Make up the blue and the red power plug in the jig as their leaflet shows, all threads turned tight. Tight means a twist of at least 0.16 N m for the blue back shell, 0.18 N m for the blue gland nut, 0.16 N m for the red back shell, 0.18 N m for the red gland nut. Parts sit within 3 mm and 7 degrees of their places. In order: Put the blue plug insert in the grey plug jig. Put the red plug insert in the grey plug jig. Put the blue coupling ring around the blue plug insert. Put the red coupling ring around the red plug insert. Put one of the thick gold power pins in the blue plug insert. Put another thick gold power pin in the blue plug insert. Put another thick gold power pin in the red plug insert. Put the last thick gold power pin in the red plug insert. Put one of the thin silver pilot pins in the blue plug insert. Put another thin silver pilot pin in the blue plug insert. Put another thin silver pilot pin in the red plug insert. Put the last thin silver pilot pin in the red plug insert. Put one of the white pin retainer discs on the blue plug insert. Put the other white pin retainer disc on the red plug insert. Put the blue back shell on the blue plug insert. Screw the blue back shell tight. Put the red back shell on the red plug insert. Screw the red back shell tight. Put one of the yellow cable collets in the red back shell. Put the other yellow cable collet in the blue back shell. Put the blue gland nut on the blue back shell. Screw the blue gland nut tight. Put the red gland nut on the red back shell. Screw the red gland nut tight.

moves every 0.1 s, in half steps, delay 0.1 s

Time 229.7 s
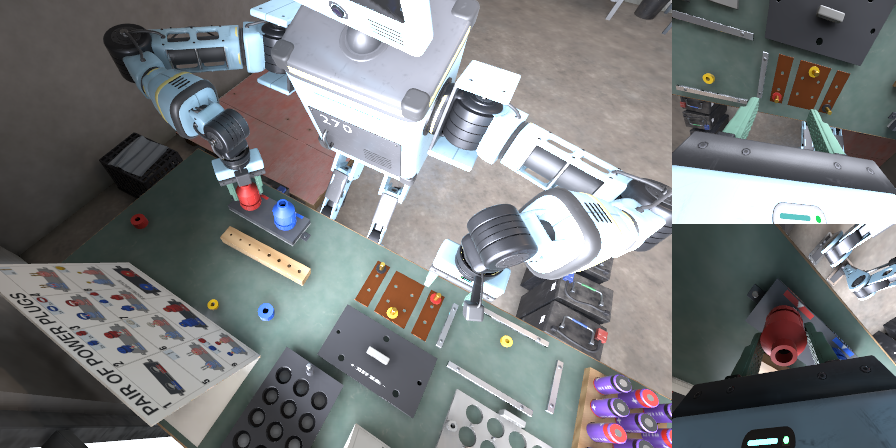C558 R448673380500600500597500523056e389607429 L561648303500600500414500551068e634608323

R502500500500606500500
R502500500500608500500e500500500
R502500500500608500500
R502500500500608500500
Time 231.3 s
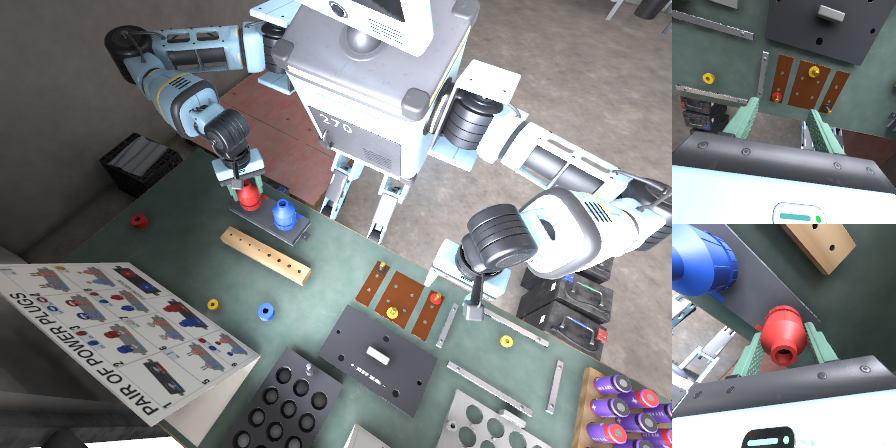C558 R448673380499600500403500477056e389609429 L561648303500600500414500551068e634608323

R500500500500608498500
R500500500500608500500
R500500500500608500500e502502498
R500500498500608500500
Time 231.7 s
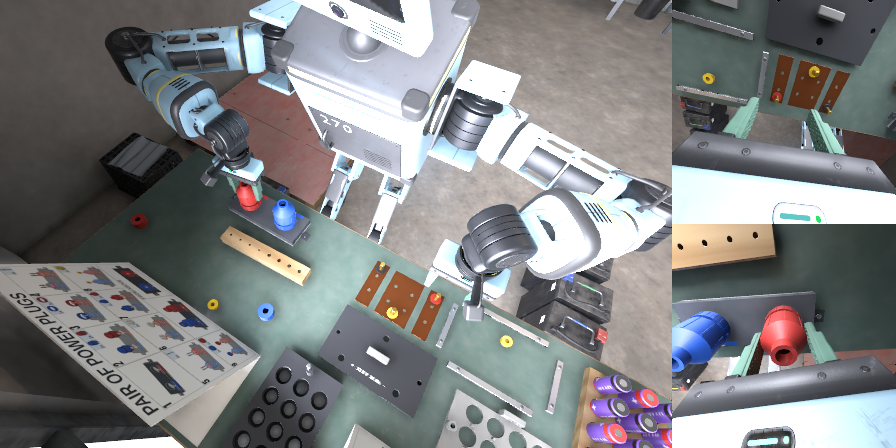C558 R448673380500600501417499555056e389609429 L561648303500600500414500551068e634608323

R500500498500608500500
R500502500498608500500e499500504
R500502500498608500500
R500500500500592500500
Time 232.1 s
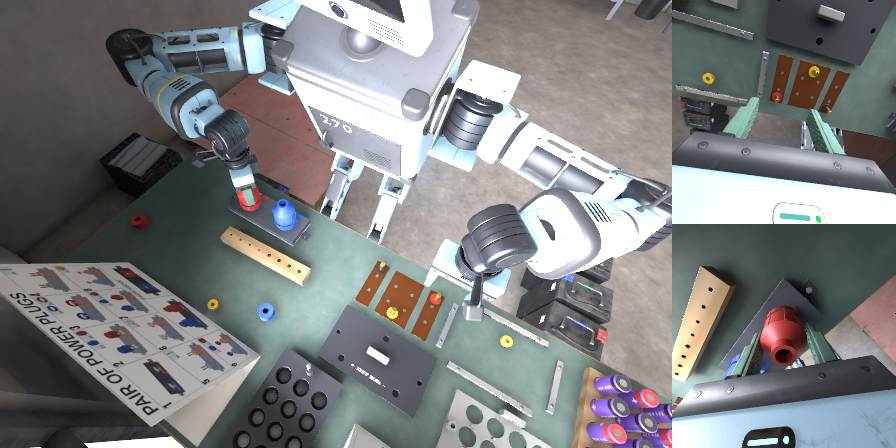C558 R448674380500600500493500600056e389609429 L561648303500600500414500551068e634608323

R500500500500550500500
R500500500500516500500
hold
hold
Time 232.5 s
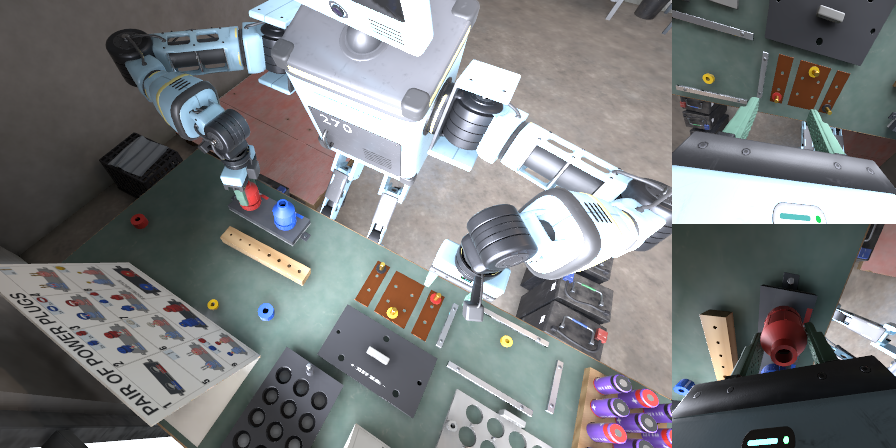C558 R448674380500600500515500599056e389610429 L561648303500600500414500551068e634608323

R500500500500500500510
R500500500500500500509
hold
hold
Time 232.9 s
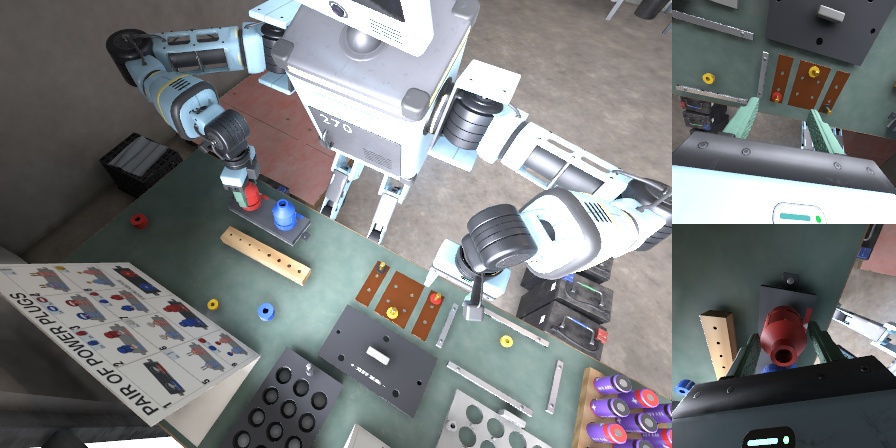C558 R448674380500600500515500599065e389610429 L561648303500600500414500551068e634608323

R500500500500482500500
R500500500500442500500e498494502
R500500500498410500500
R500500500498398500500
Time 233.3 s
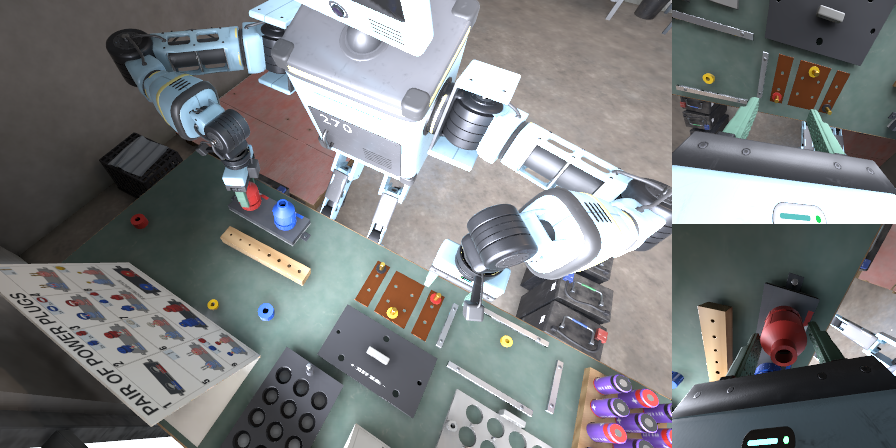C558 R448674380500600500487500599065e389609429 L561648303500600500414500551068e634608323

R500500500500396500500e500496500
R500500500500396500500
R502500498500396500500
R500500500500396500500e503496496
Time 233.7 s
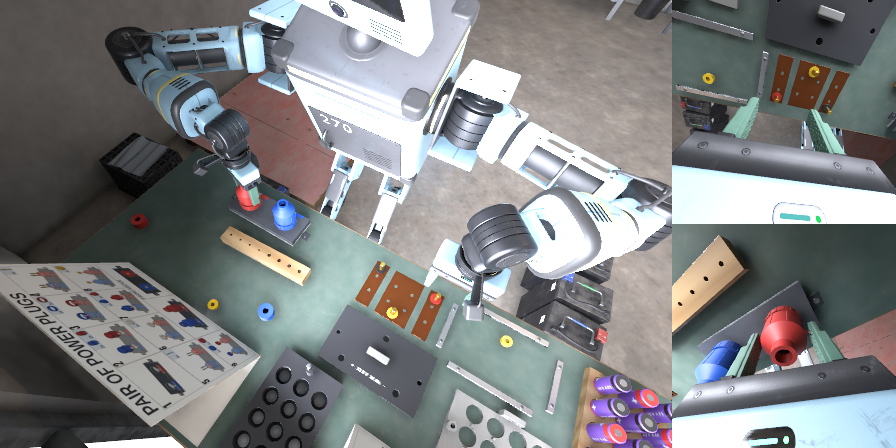C558 R448674380500600500421500561065e389609429 L561648303500600500414500551068e634608323

R500500500500412500500
R500500500500452500500
hold
R500500500500498500500
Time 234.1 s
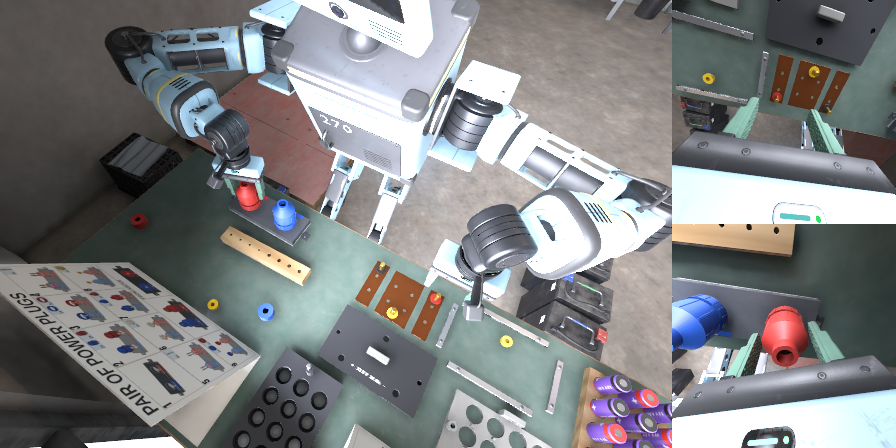C558 R448674380500600500401500515065e389609429 L561648303500600500414500551068e634608323

R500500500500500500488
hold
hold
hold
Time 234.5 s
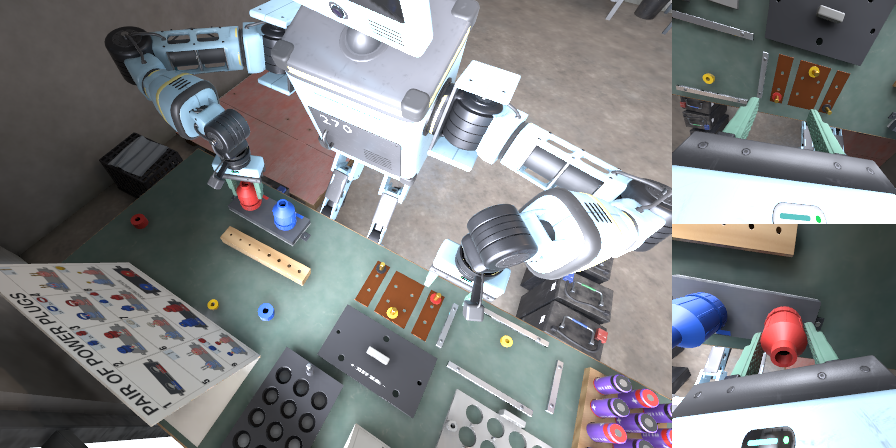C558 R448674380500600500401500515056e389609429 L561648303500600500414500551068e634608323

R500500500500514500500
R500500500500548500496
R500500500500576500500
R500500500500586500500e500498500
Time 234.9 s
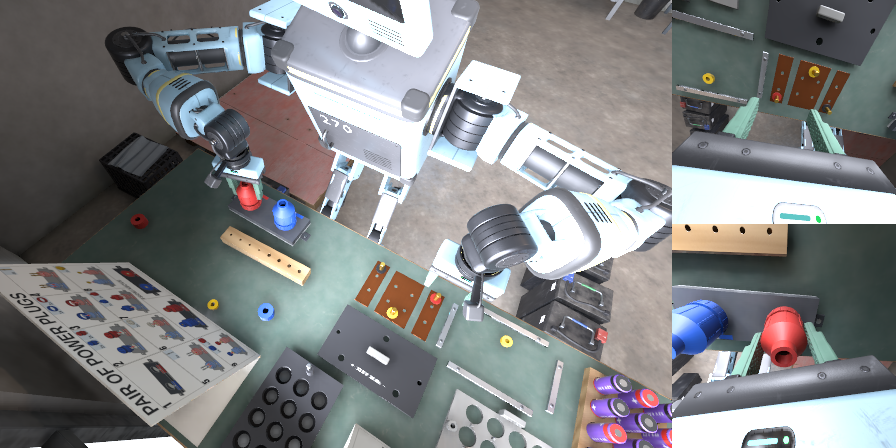C558 R448674380500600500407500538056e389610429 L561648303500600500414500551068e634608323

R500500500500588500500
R500500498500590500500
R502500498500576500500
R502500498500542500500
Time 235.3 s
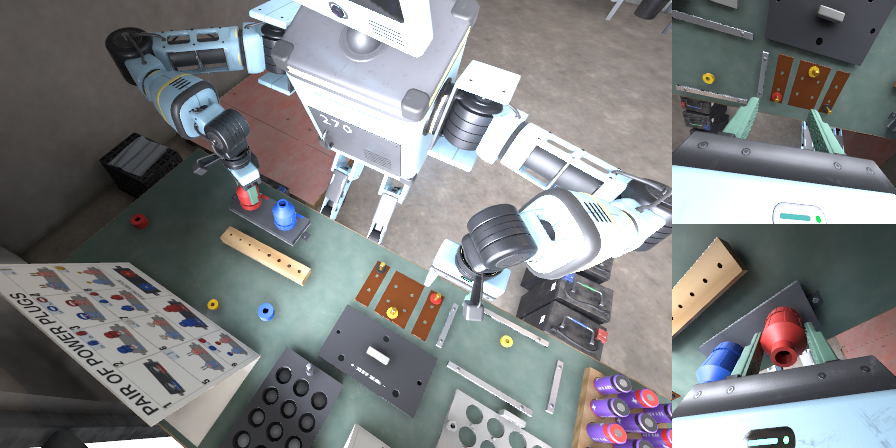C558 R448674380500600500449500586056e389610429 L561648303500600500414500551068e634608323

hold
R502500498500504498500
R500500500500500500500
hold
hold
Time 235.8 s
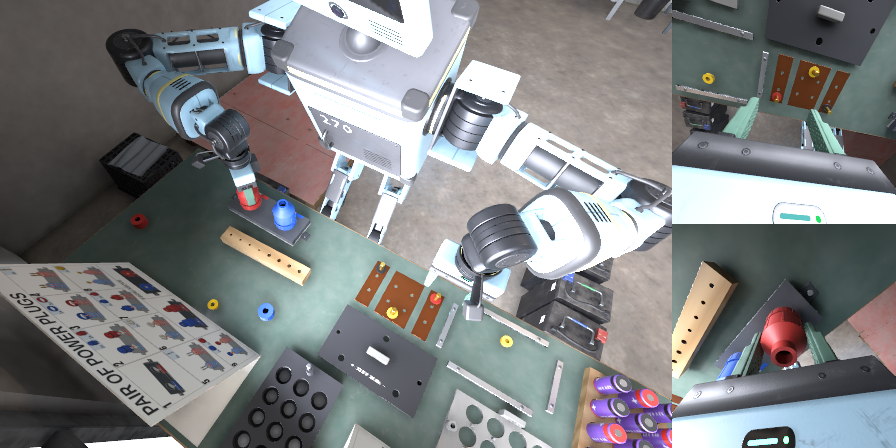C558 R448674380499600500457500590055e389610429 L561648303500600500414500551068e634608323

hold
hold
R500500498500500500511
hold
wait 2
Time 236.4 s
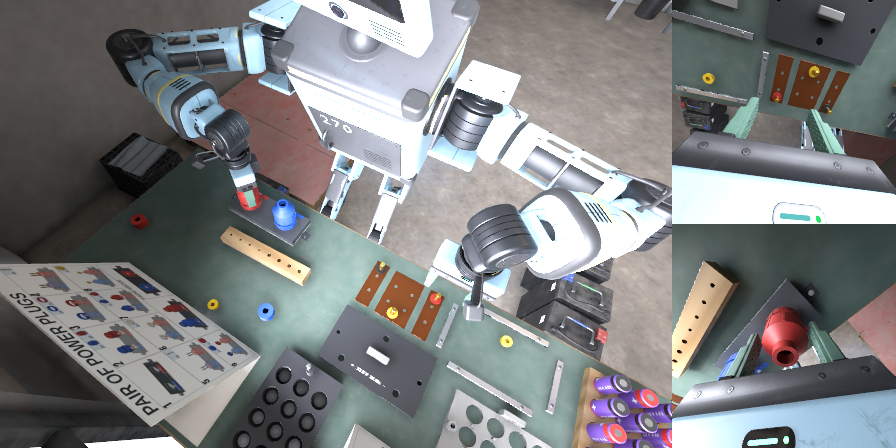C558 R448674380499600500457500590066e389610429 L561648303500600500414500551068e634608323

R500500502
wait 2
R500474500
R500442498
R503412496500498500500
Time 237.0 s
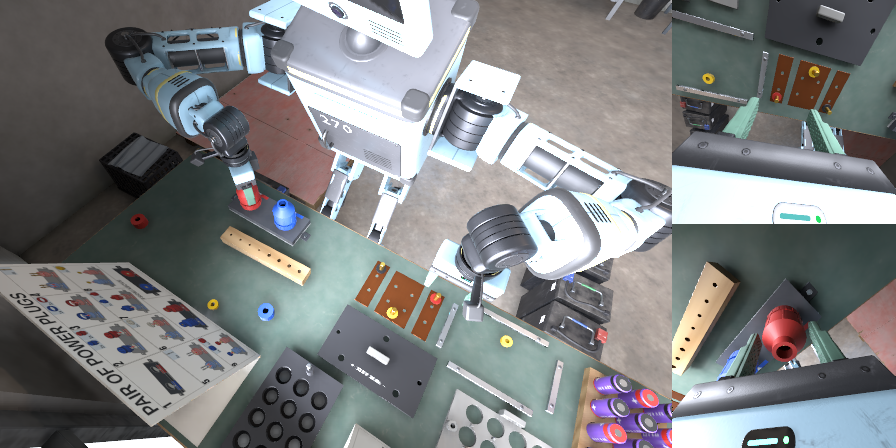C558 R448668380499600500457500590066e389607429 L561648303500600500414500551068e634608323

R504402488500494500494
R514430456500488500500e518456460
R521472420500482500495
R512508397502478500500
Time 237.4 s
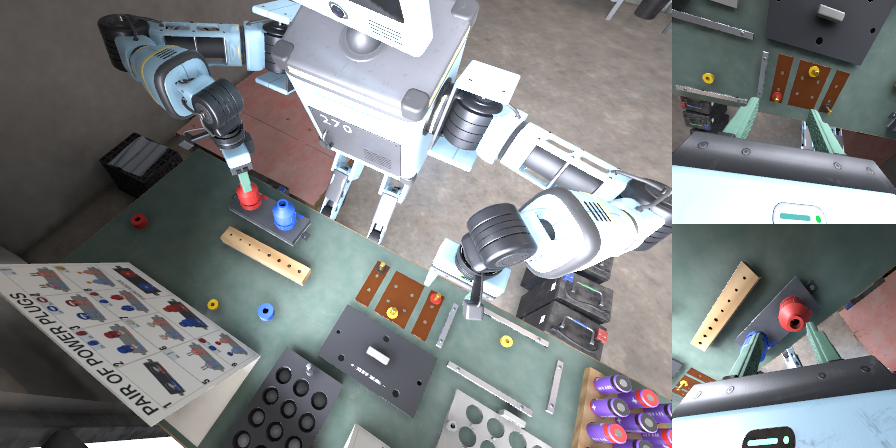C558 R450653371499600500450500586055e392599422 L561648303500600500414500551068e634608323

R497528387500476500496
R483532385500474500500
R473528385498472500495e533520438
R467526385498470500500e536514440
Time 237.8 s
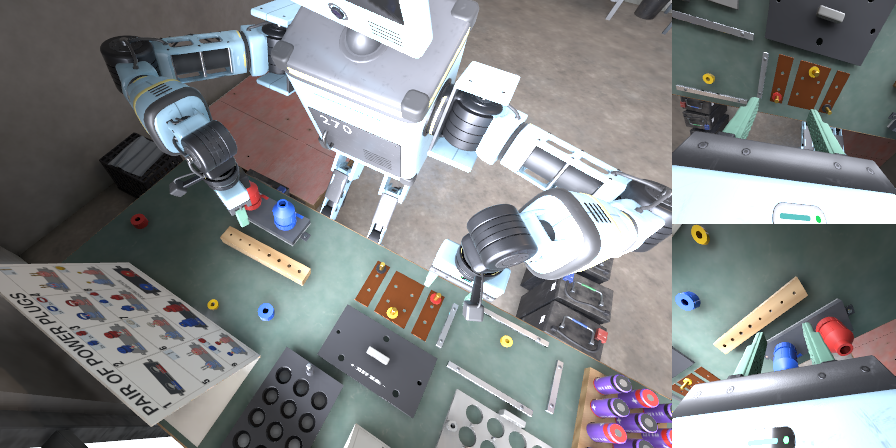C558 R448659346500600501434499575046e399603406 L561648303500600500414500551068e634608323

R465524384498470500496e540514441
R463526384498472500500e547520438
R463530388498476500496e553522437
R466540396498478502500
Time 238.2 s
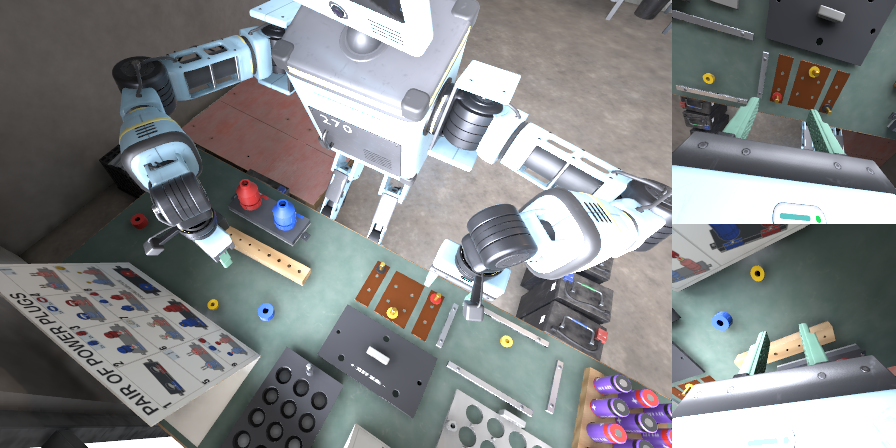C558 R440665319501600501419500559038e410607392 L561648303500600500414500551068e634608323

R468548407498482502500
R478556438498488502500
R490556472498494502500
R495544491
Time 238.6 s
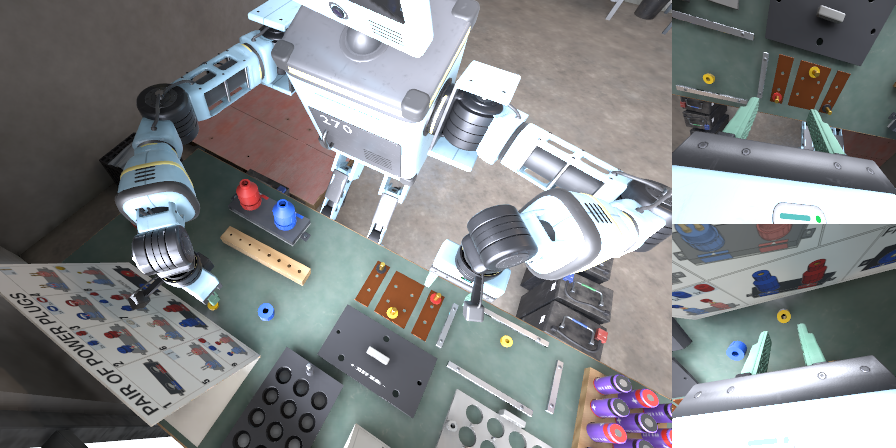C558 R436676308500600501415500552038e420614383 L561648303500600500414500551068e634608323

R496528499
R500514500
R500506500
hold
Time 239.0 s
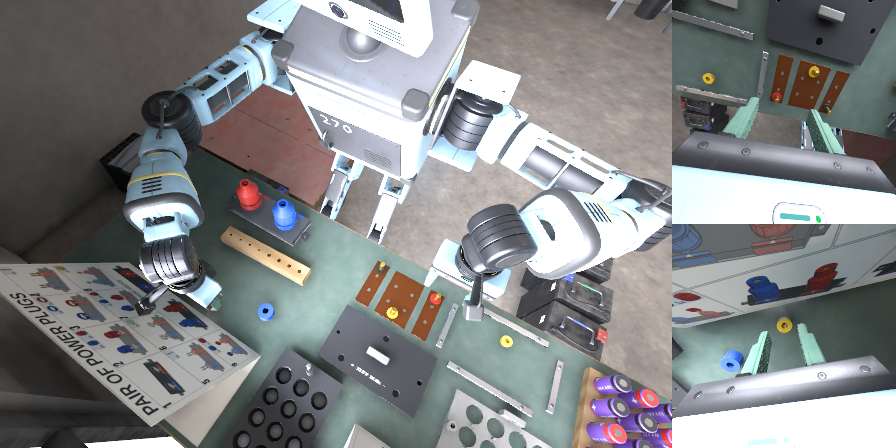C558 R436679308500600500415500552038e420616383 L561648303500600500414500551068e634608323

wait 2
R498516500
R498532502
R500536502
R500528500
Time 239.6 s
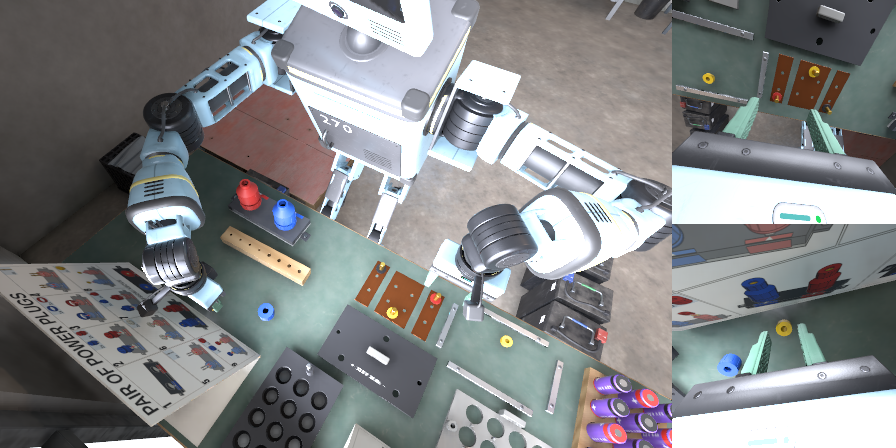C558 R436683308500600500415500552038e420619383 L561648303500600500414500551068e634608323

R500514500
R500504500
hold
hold
R500500500500500500462
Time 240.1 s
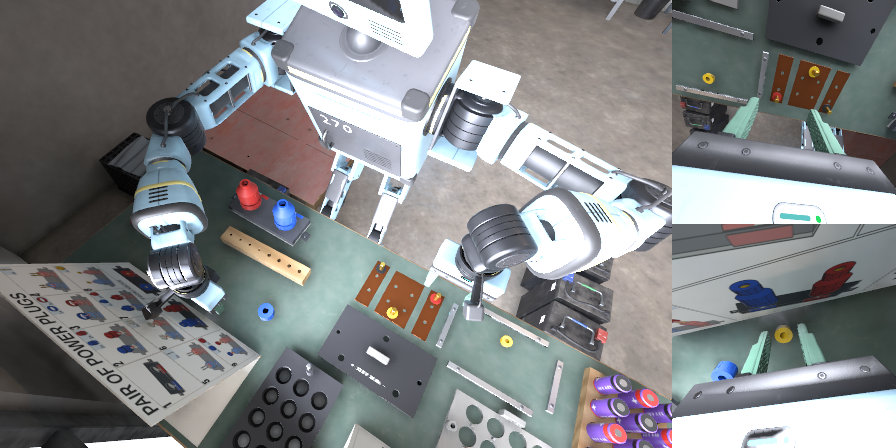C558 R436686308500600500415500552038e420620383 L561648303500600500414500551068e634608323

hold
hold
hold
hold
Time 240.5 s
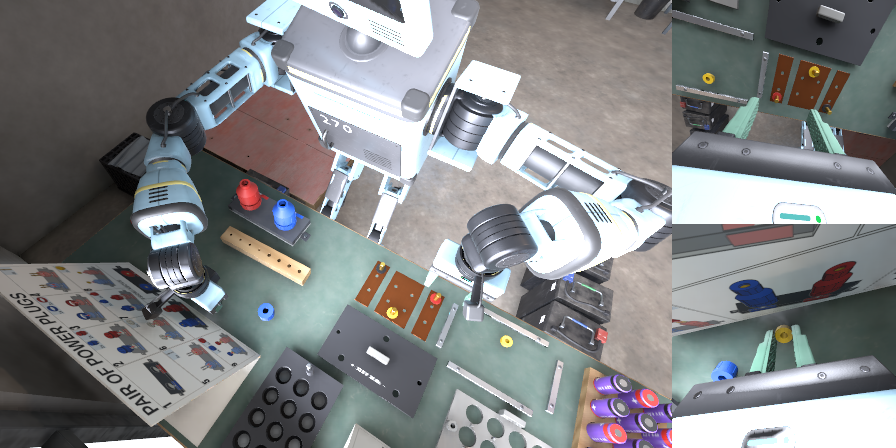C558 R436686308500600500415500552023e420620383 L561648303500600500414500551068e634608323

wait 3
R502472502e496478499
R501442506e487460508
R505414525
R509404550
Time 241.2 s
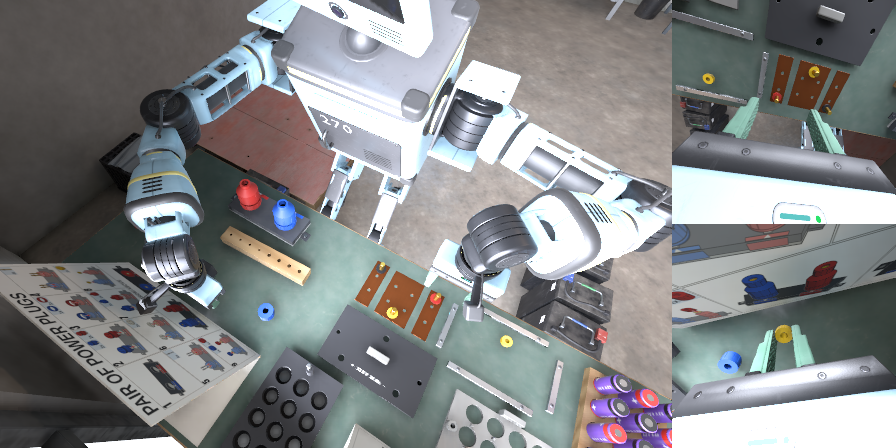C558 R436675310500600500415500552023e417614385 L561648303500600500414500551068e634608323

R512408576
R515426597e438456566
R517442609e442464571
R521454616502498498500e445470577
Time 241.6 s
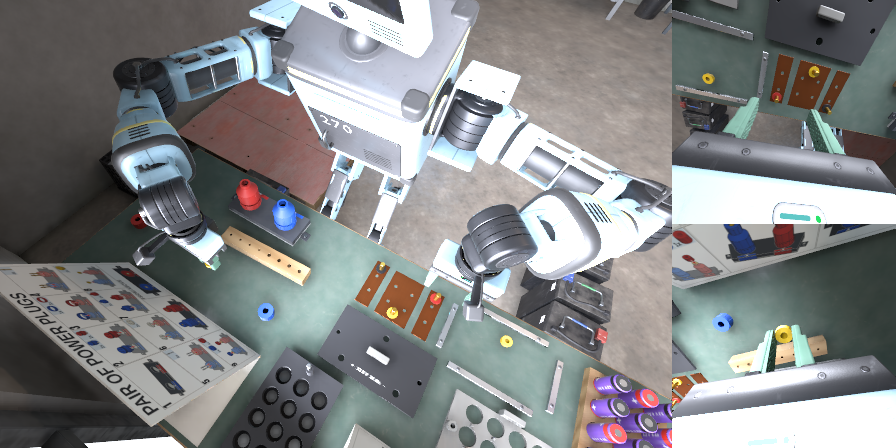C558 R439658329499600499415500552023e404604399 L561648303500600500414500551068e634608323

R522464620
R522468622
R522470622
R519474624
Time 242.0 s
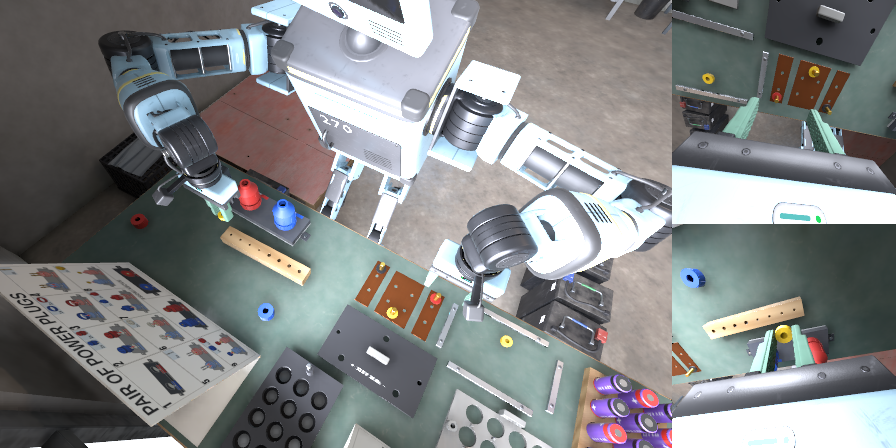C558 R444651355500600499414500551023e395600416 L561648303500600500414500551068e634608323

R520484622e474486575
R519498614
R513522579
R509542540
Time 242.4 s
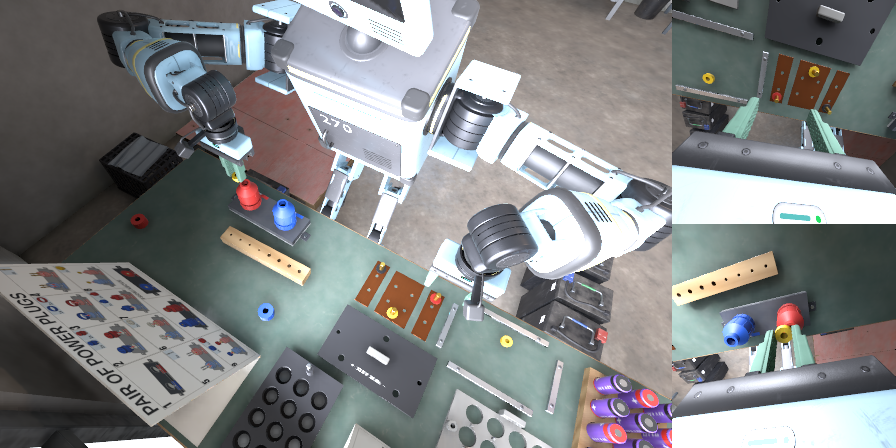C558 R447650378500600499414500551023e390600430 L561648303500600500414500551068e634608323

R504540513
R502526502
R500512500
hold
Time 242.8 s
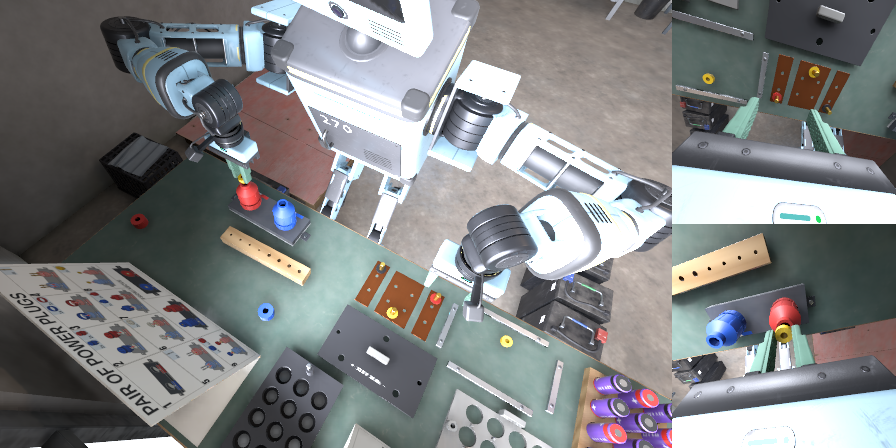C558 R448657380500600500414500551023e389603430 L561648303500600500414500551068e634608323

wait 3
R500502500
R500506502
R499508504
R500508502
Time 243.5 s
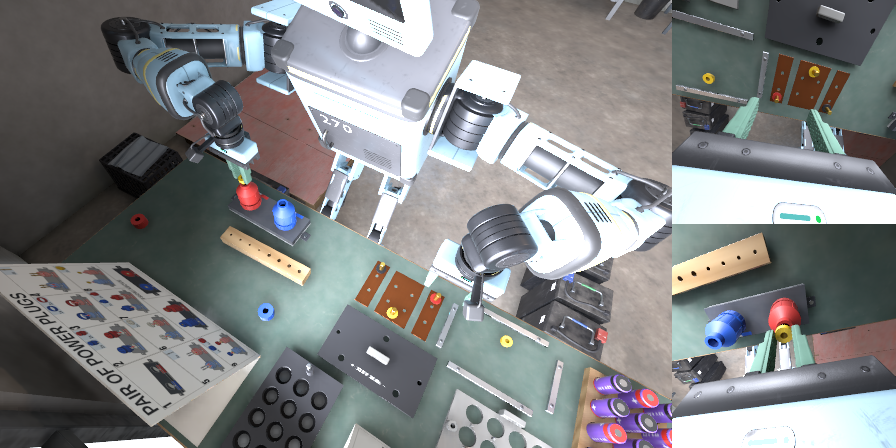C558 R448658380500600500414500551023e389604431 L561648303500600500414500551068e634608323

R500506500
R500506500
R500504500
R500504500
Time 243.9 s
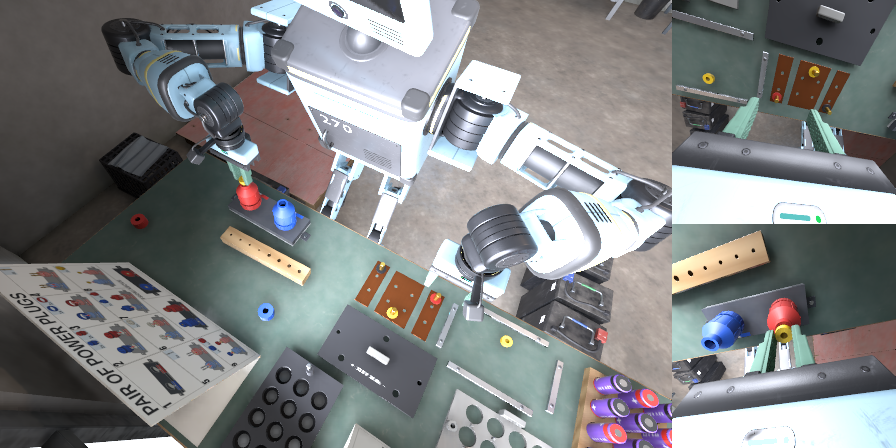C558 R448659380500600500414500551023e389604431 L561648303500600500414500551068e634608323

R500504500
R500504500
R500506500
R500508500
